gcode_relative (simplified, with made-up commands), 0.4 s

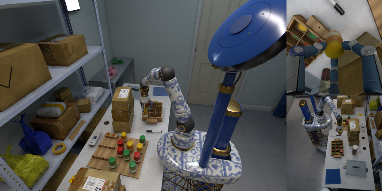R 380 -265 195, 1 0 -100, 94 34 1, 37, tips 0 -27 146, 23 13 146, -23 13 146. Base. Camera 145 749 1041, 20 -81 -56, -98 -21 -3

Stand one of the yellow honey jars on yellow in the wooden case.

G91 G1 X-11.8 Y-95.2 Z13.7 A0.0 B0.0 C0.0 S22.4
